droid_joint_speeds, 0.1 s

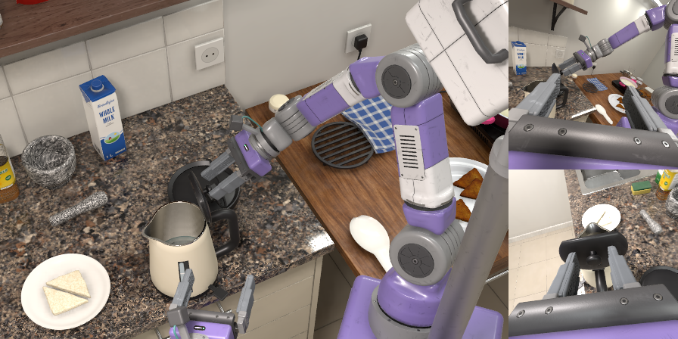R joints 16 13 -11 123 73 37 48, 476 -241 292, 64 51 -57, 63 -78 0, 44. L joints 13 5 -1 129 68 78 52, 346 66 442, 10 -99 -7, -98 -11 14, 94. Torso joints 390. Camera 76 704 1544, 20 -61 -76, -95 -31 0

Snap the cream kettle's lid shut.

[-0.09, 0.18, 0.11, -0.12, 0.17, -0.14, -0.03, 0.53, 0.00, -0.01, 0.00, 0.01, 0.00, 0.00, 0.00, 0.00, 0.000]
